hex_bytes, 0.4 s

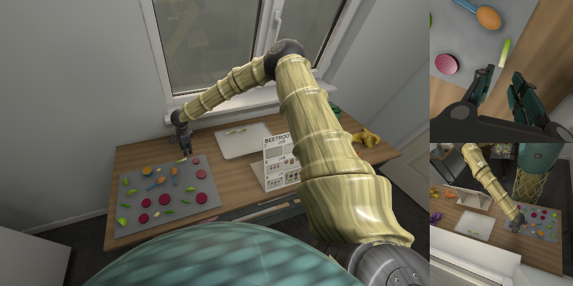R -164 725 600, 1 100 0, -45 0 89, 38. Base. Head -15 48. Camera 815, 0 74 67, 100 0 0

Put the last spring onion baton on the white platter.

A167C09897FB8047D0A99800800800800800
